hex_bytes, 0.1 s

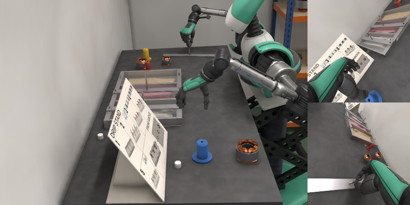R 168 771 2223, -1 100 0, -65 0 -76, 0, tips 16 38 123, 16 56 125, 7 45 63, -10 43 56, -22 42 51. L 103 647 1202, 0 100 0, 91 1 -42, 71, tips 15 -4 125, 21 -90 126, 4 -90 126, -13 -90 122, -27 -92 108. Base. Camera 845, -3 46 89, 100 7 0

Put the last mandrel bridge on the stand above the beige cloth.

7FF8017F0800800800FFF800800800800800800800800800800800800800800800800800800800800800442800800800800800800800800800800800800800800800800800800
